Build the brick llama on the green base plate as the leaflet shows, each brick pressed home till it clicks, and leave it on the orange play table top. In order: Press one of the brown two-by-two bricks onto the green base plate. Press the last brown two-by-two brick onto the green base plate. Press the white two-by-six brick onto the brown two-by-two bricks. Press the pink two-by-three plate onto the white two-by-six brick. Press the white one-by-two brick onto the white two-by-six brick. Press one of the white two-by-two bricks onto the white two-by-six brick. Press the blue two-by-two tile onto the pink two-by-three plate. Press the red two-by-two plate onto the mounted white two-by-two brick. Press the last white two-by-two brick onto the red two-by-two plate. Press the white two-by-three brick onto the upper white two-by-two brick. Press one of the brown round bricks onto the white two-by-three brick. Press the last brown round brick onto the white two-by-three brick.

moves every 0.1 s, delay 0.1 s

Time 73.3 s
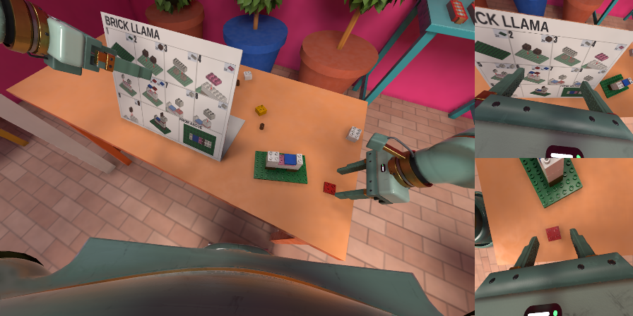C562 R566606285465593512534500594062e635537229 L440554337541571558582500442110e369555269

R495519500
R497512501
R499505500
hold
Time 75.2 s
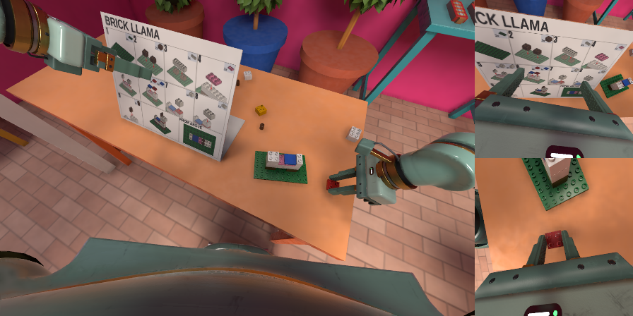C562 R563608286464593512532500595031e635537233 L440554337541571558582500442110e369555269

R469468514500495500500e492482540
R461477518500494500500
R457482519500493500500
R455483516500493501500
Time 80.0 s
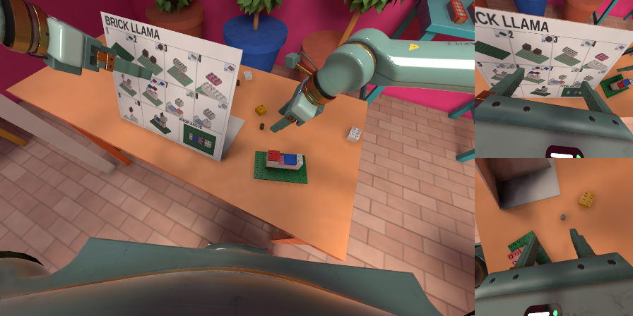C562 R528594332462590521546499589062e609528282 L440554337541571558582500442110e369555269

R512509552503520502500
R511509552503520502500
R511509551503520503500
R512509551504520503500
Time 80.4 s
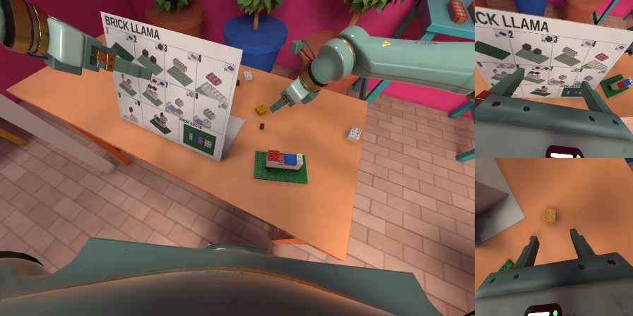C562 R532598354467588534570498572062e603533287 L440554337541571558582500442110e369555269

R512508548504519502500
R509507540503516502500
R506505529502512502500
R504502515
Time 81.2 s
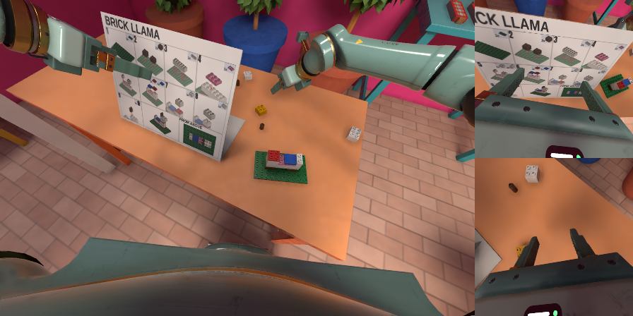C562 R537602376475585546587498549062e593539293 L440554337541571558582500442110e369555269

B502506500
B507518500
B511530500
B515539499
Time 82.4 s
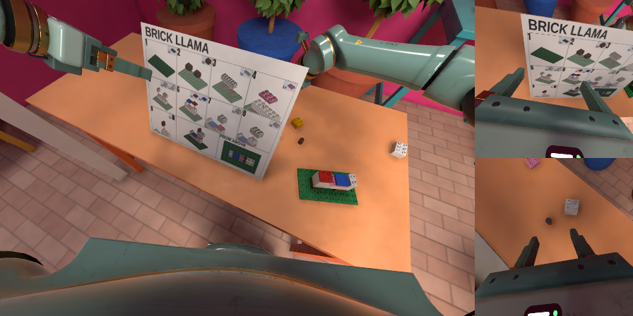C562 R538602376476585546587498549062e594539293 L440554337541571558582500442110e370555269

hold
hold
hold
hold
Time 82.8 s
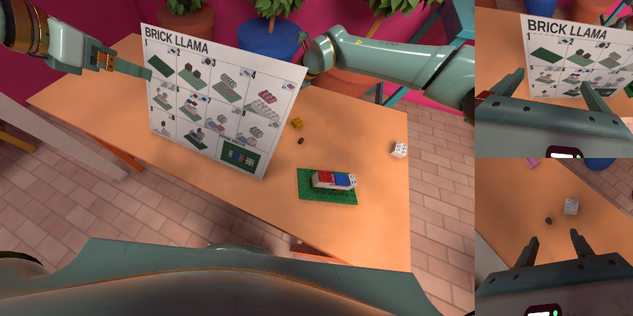C562 R537602376475585546587498549062e593539293 L440554337541571558582500442110e369555269

R502501509501504501500
R505503520501508501500
R507505529501511501500
R508505534502513502500
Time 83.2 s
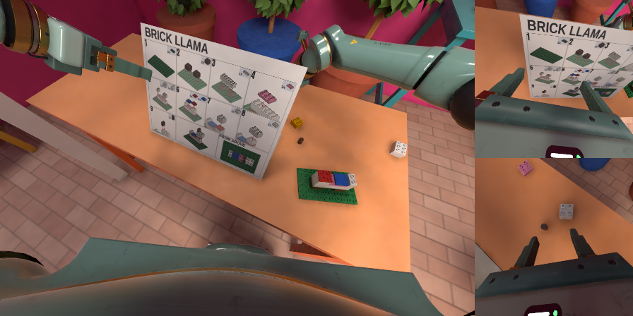C562 R539603383479584549591499540062e588541296 L440554337541571558582500442110e369555269

R507504530502512502500
R506503522502510501500
R504501511
hold
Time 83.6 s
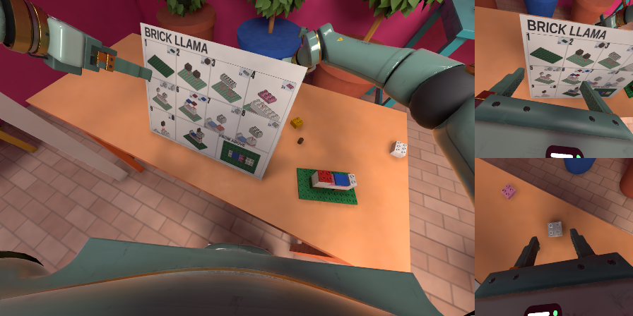C562 R541605393484583553596500528062e580544298 L440554337541571558582500442110e369555269

R500499500
hold
R499500501500501500500
R498507505500504500500
R497514510500507500500
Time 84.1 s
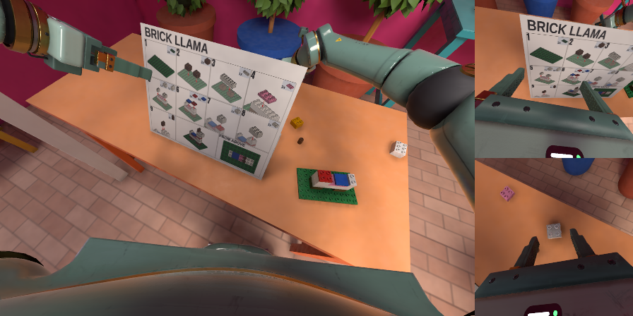C562 R541605393485583554596500527062e578544299 L440554337541571558582500442110e369555269

R497518510500506500500
R498518508500504500500
R499512504
R500505501
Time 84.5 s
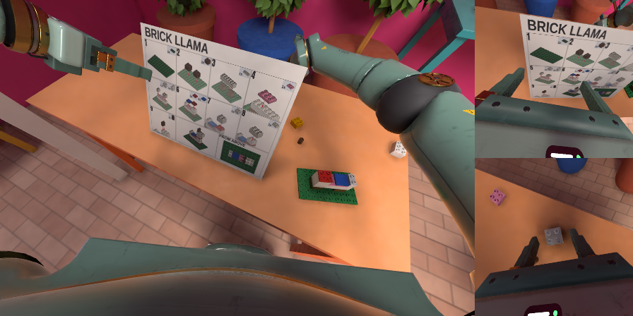C562 R540613397489583554598500519062e567550300 L440554337541571558582500442110e369555269

R500500500
R500500500
R500500500500500500460
R500499499500500500460
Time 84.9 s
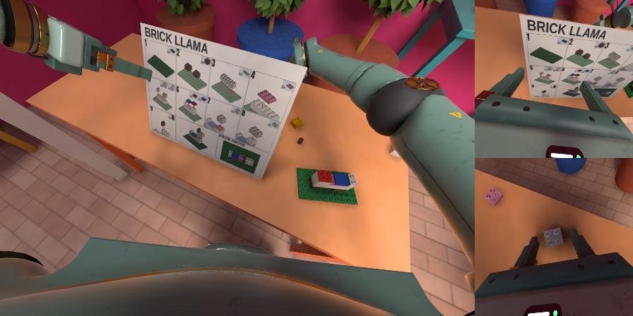C562 R540613398489583555598500519062e566550300 L440554337541571558582500442110e369555269

R501499499500500500460
R501499500500500500469
hold
hold
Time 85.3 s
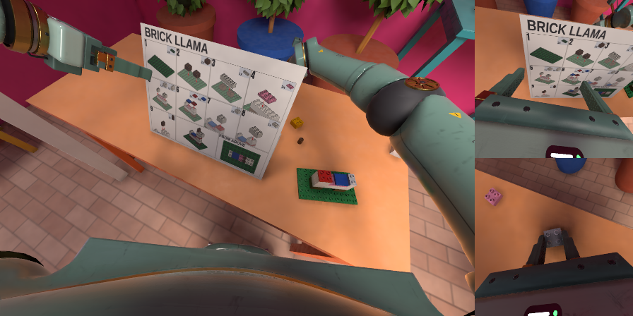C562 R540613398489583555598500520031e566551300 L440554337541571558582500442110e369555269

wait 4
R500499499
hold
hold
R499485498500499500500
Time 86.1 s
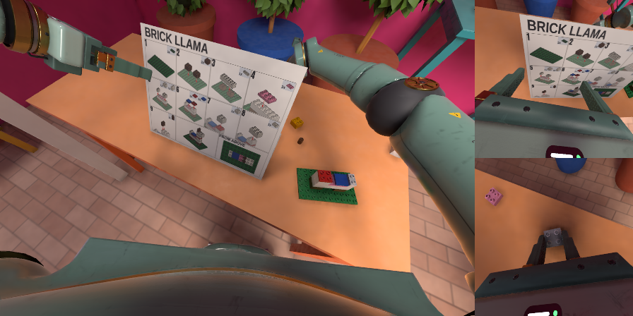C562 R540613398489583555598500519031e566550300 L440554337541571558582500442110e369555269

R500472494500498500500
R502469480501493500500
R504474465500488500500
R506481453500484500500
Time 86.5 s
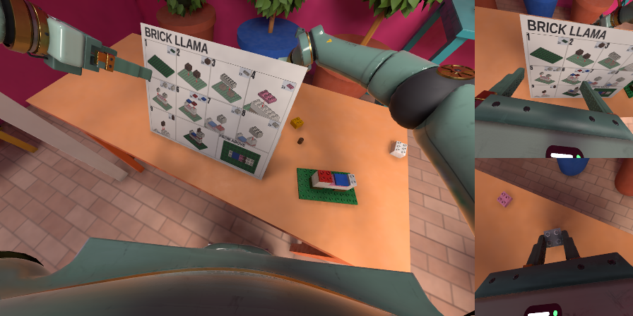C562 R540605394487583555597499524031e576544299 L440554337541571558582500442110e369555269

R505487447499481501500
R505490444499480501500
R506491444499480500500
R506492444499480500500
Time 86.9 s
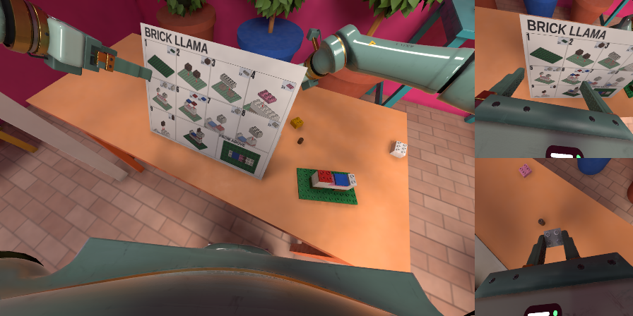C562 R543599373474582550588500547031e600538289 L440554337541571558582500442110e369555269

R506492444499480500500
R506491443500480500500e532492467
R506491443500480500500
R507492443499480500500
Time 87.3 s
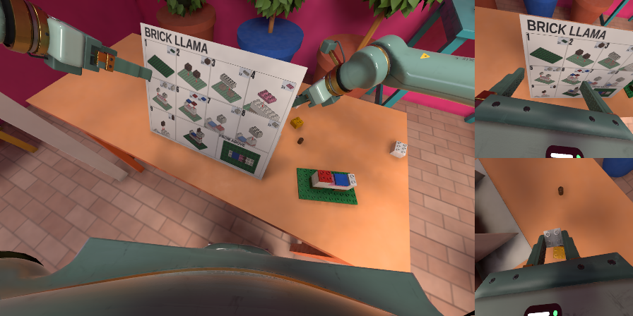C562 R546595349461583541572499570031e616536275 L440554337541571558582500442110e369555269

R507493443499480500500
R507492444499481500500
R507491443499480500500
R507491442499480500500
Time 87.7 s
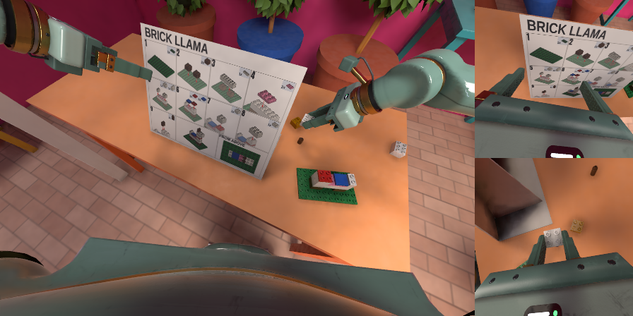C562 R549592325451583528550499587031e627535260 L440554337541571558582500442110e369555269

R507492442499480500500
R507493443499480500500
R507495445500481500500
R506505459500486500500
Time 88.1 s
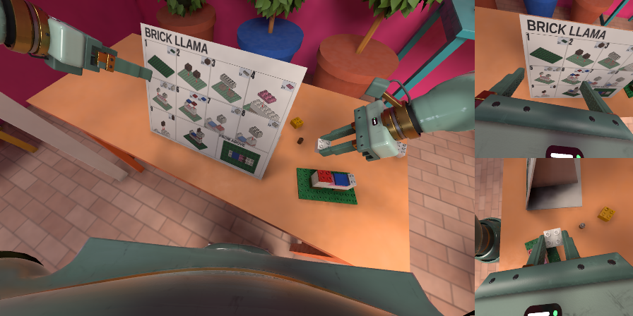C562 R552588301446583513523500597031e633535243 L440554337541571558582500442110e369555269

R503517477499492500500
R501516491499496500500
hold
hold
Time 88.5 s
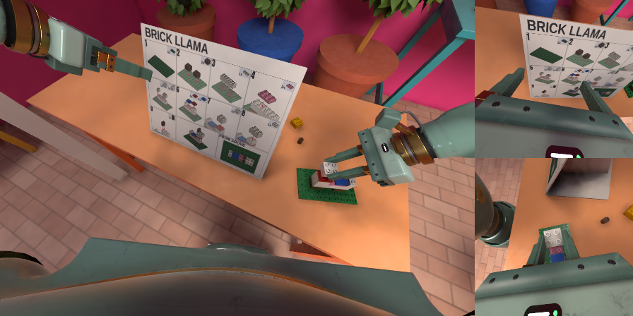C562 R553593289444583505509500600031e635537235 L440554337541571558582500442110e369555269

hold
hold
R500500499
hold
R500500498
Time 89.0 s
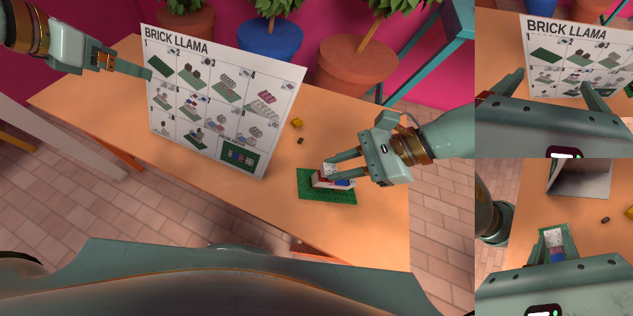C562 R554593289444583505509500600031e635537235 L440554337541571558582500442110e369555269

R500502497499500500500
R501503496
R501504497499500500500
R500504498
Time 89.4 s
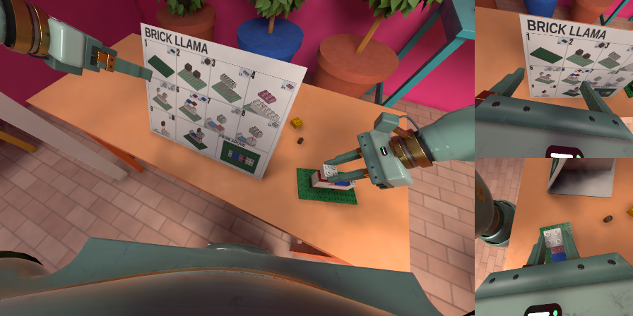C562 R554594288444583504509501600031e635537235 L440554337541571558582500442110e369555269

R500504499
R500505500
R500508500
R500510500
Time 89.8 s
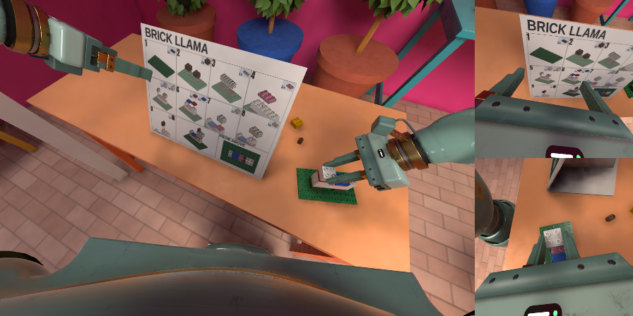C562 R554596288444583504509501600031e635537235 L440554337541571558582500442110e369555269

R500508500
hold
hold
R500504500
R500501499500501499515
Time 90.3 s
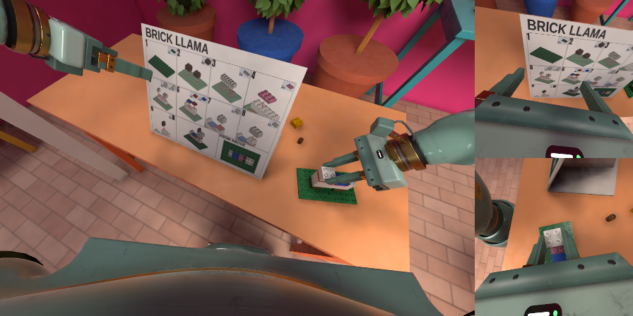C562 R554596288443582504509501600031e635538235 L440554337541571558582500442110e369555269

R500500499
hold
hold
R500497500
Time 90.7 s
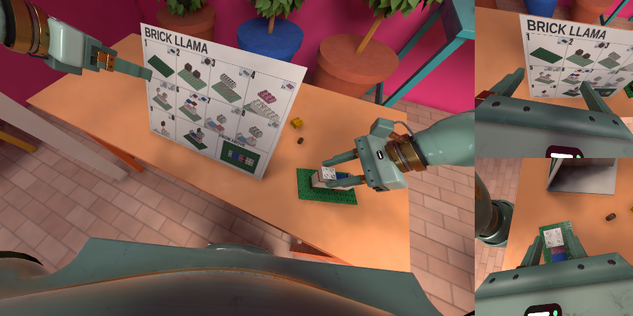C562 R554596288444583505510501600046e635538235 L440554337541571558582500442110e369555269

R501486500
R503474501499502500516
R514470505499511500500
R526476511498521499500
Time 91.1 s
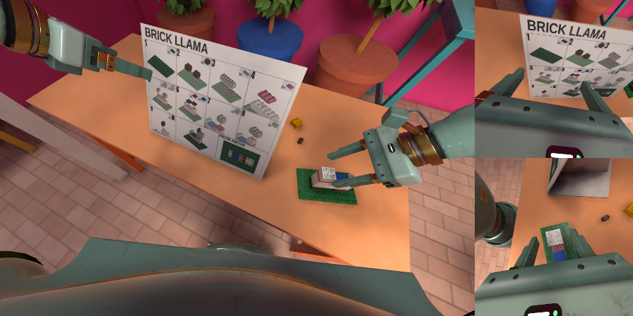C562 R555589289444583506513502599062e635536233 L440554337541571558582500442110e369555269

R534490515497528499500
R538505517497530499500
R540512517498531498500
R540513517498532498500
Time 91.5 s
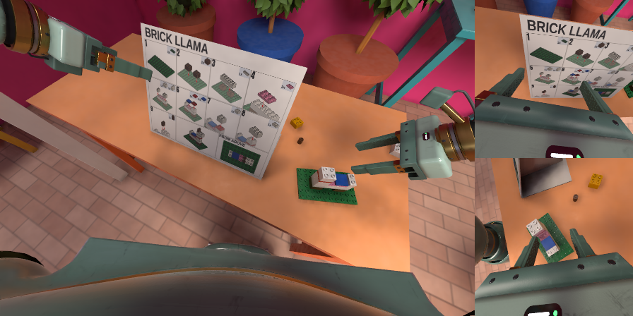C562 R570587295452584525552504585062e636536222 L440554337541571558582500442110e369555269

R540513517498532498500e499505486
R541513517497532498500e499505491 Le500502502
R542513517497532498500
R542512515498531498500
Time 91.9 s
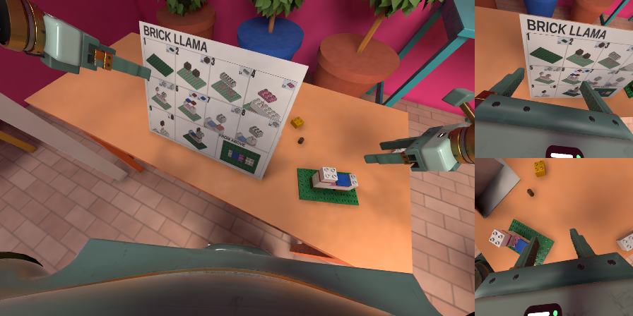C562 R587591302470587540585506552062e635537215 L440553336541571558582500442110e369555269

R542513514498531498500
R542513515498532498500
R541513515497532498500
R541513514497532498500
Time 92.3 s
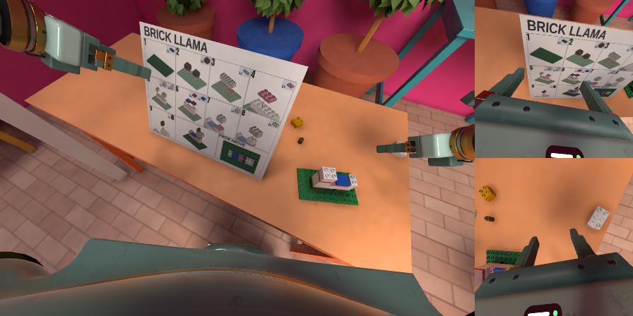C562 R605597309493589545600504508062e635537216 L440553336541571558582500442110e369555269

R541513513498532498500
R540513512498530498500
R533510510498525498500e501499519
R524507507498519499500e500498517
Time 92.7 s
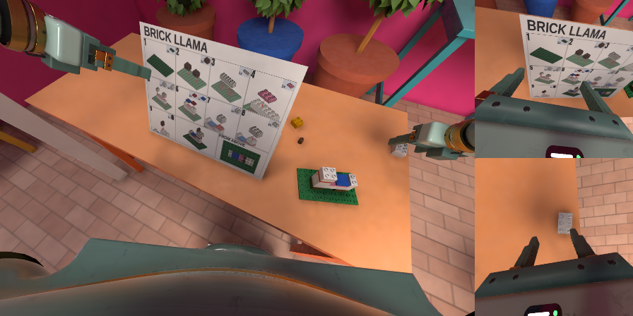C562 R622603314514590540593502463062e636537223 L440553336541571558582500442110e369555269

R513503504499511499500e501497510
R504502501
hold
hold
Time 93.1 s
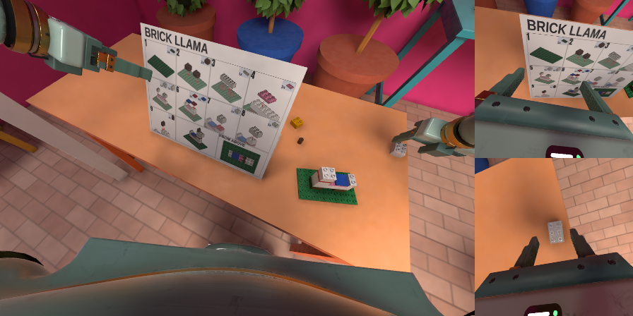C562 R627605316520591537587500451062e636537228 L440554337541571558582500442110e369555269

hold
hold
hold
R499500500
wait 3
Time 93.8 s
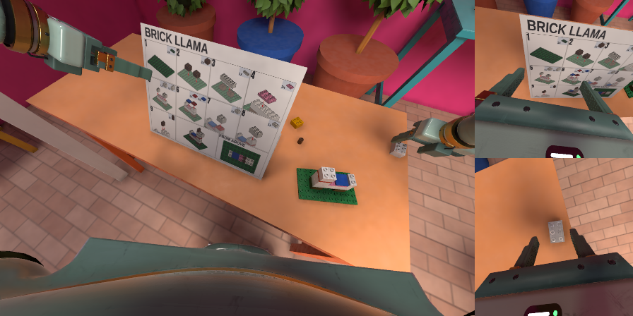C562 R627605316521591537587500451062e636537228 L440554337541571558582500442110e369555269

R501507499500504500500
R502516498500507500500
R503519499500506500500
R503516501
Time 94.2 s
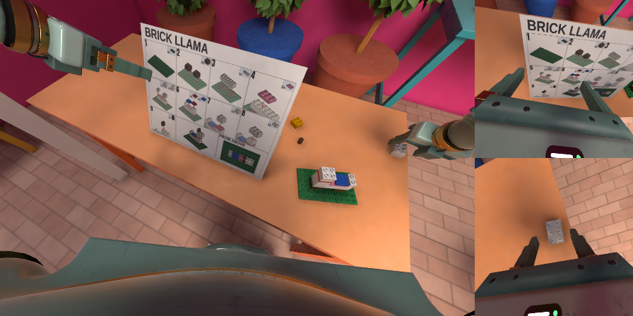C562 R627610316523591535584500446062e635537230 L440554337541571558582500442110e369555269

R502510502
R501505501
hold
hold
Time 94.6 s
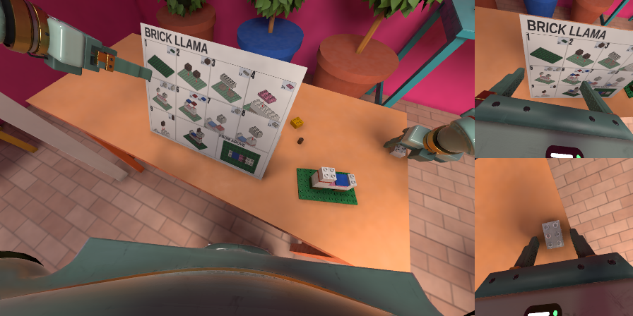C562 R628614316523591535584500445062e635538232 L440554337541571558582500442110e369555269

R500499499500500500460
R500499499500501500460
R500499499500500500460
R500500500500500500469
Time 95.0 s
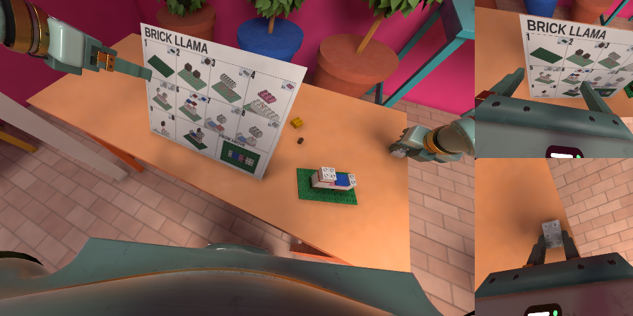C562 R628614316523591535583500445031e635538232 L440554337541571558582500442110e369555269

R500500500
hold
hold
R499487499500499500500
R495474498500496500500
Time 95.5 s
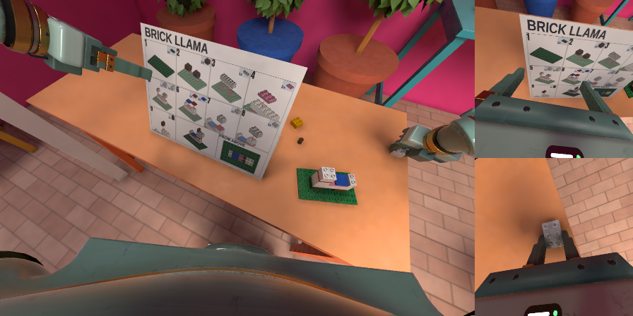C562 R628614316523591535583500444031e635538232 L440554337541571558582500442110e369555269

R484469494500488500500
R472472491500478500500
R465479488500472500500
R462485488500470500500
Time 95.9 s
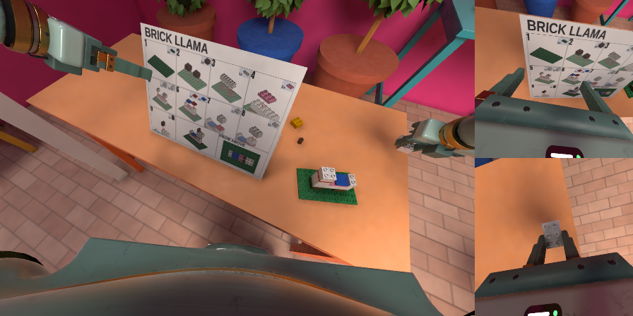C562 R622602314517591539592500460031e636537226 L440554337541571558582500442110e369555269

R460489487500469500500
R460489486500469500500
R460489485500469500500
R460489486500469501500
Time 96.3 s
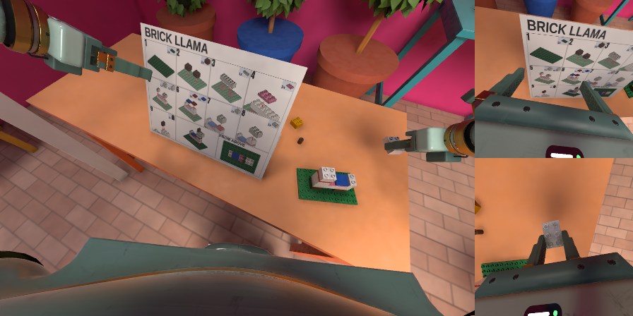C562 R603596308497591542600499509031e636537219 L440554337541571558582500442110e369555269

R460490485500469501500
R460490485500469500500
R461490484500469500500
R461489484500469500500
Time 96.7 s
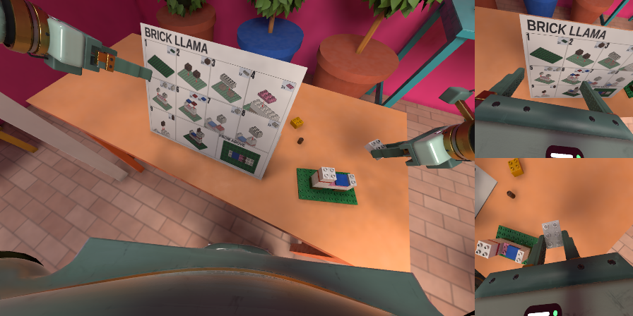C562 R589592303481591538588499547031e636536219 L440554337541571558582500442110e369555269

R461489484500469501500
R461489484499469501500
R462489485499469500500
R463489486500469500500e499493529
